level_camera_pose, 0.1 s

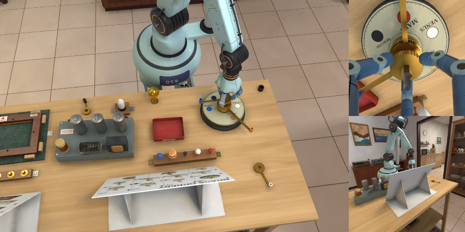R 209 1016 713, 4 100 2, 56 -1 -83, 41, tips 0 -29 146, 25 14 145, -25 14 146. Base. Camera 1128, 0 85 52, 100 0 0
R552754428504600502556499417041t500500500i500500500m500500500 B500500500

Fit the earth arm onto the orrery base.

R552758428504600502556499417027t500515494i480490492m520490491
